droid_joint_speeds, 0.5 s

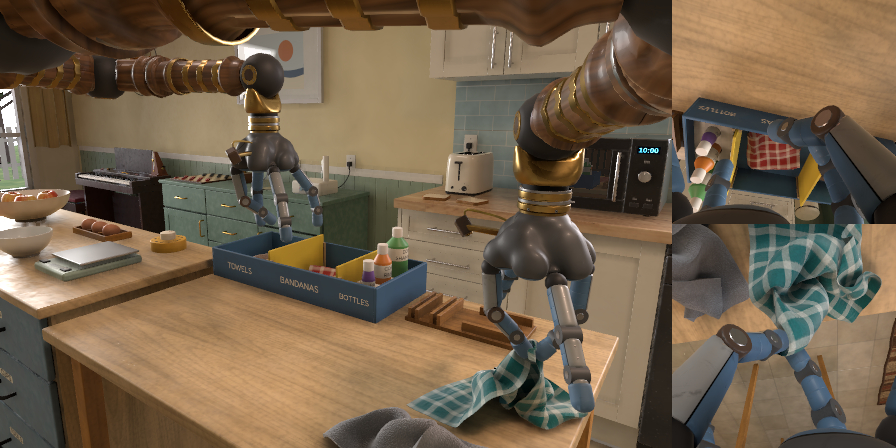R joints 84 88 -103 113 83 -79 84, 541 -521 139, 0 0 -100, 58 -81 0, 0, tips 0 -5 176, 146 0 158, 0 14 178, -146 0 158. L joints 28 89 -92 111 88 -88 53, 594 12 220, 0 0 -100, -87 49 0, 77, tips 0 -9 165, 125 0 171, 0 -105 179, -53 0 179. Torso joints 413. Base. Camera -71 -678 437, 77 60 -23, 61 -79 0

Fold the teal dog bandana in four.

[0.00, 0.00, 0.00, 0.00, 0.00, 0.00, 0.00, 1.00, 0.000, 0.000, 0.000, 0.000, 0.000, 0.000, 0.000, 0.000, 0.000, 0.000, 0.000, 0.000, 0.00, 0.00, 0.00, 0.00, 0.00, 0.00, 0.00, 0.00, 0.000, 0.217, 0.019, 0.039, 0.000, -0.024, 0.000, -0.011, 0.000, -0.163, 0.000, -0.040, 0.000, 0.000, 0.000, 0.000]
